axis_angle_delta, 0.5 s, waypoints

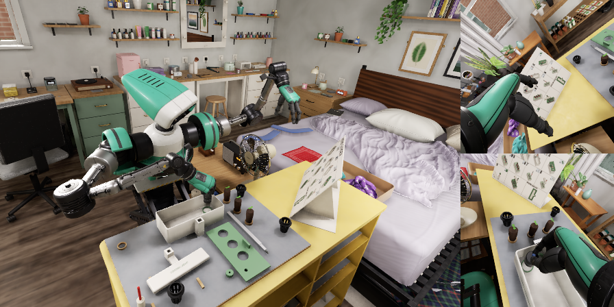R 383 48 918, -21 23 -95, 71 70 1, 0, tips 15 38 124, 17 56 125, 7 45 63, -11 43 56, -22 42 51. L 369 469 1167, 0 0 -100, -100 0 0, 96, tips 15 12 123, 24 -105 124, 6 -106 125, -10 -40 66, -21 -39 59. Base. Camera 1116 -424 1583, -69 54 -48, 59 80 6

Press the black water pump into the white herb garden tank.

right position: 0.1 0.0 -0.6; rotation: -0.63 0.15 -0.76 0.2; thumb: 0.1 0.3 -0.1; index: 0.0 -0.5 -0.1; middle: 0.0 -0.1 0.3; ring: 0.0 -0.1 0.2; little: 0.1 -0.1 0.2
left position: 0.0 -0.1 0.0; thumb: 0.0 0.0 0.0; index: -0.1 0.0 0.0; middle: 0.0 0.0 0.0; ring: 0.0 0.0 0.0; little: 0.0 0.0 0.0
base: 0.0 0.0 0.0
